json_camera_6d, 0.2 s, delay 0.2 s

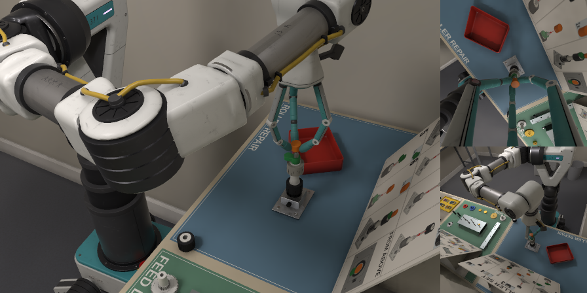R 144 -5 857, 7 78 62, 0 62 -78, 11, tips 0 -9 197, 11 10 199, -12 3 199. Camera 1476, -7 -78 -62
{"arm": {"position": [0.144, -0.005, 0.857], "rotation": [0.998, -0.053, -0.039, 0.003, 0.624, -0.782], "gripper": 0.011, "thumb": [0.000, -0.009, 0.197], "index": [0.011, 0.010, 0.199], "middle": [-0.012, 0.003, 0.199]}}

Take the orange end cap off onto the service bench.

{"arm": {"position": [0.144, -0.008, 0.854], "rotation": [0.998, -0.052, -0.039, 0.002, 0.623, -0.782], "gripper": 0.000, "thumb": [0.000, -0.003, 0.196], "index": [0.001, -0.002, 0.194], "middle": [0.007, 0.003, 0.194]}}
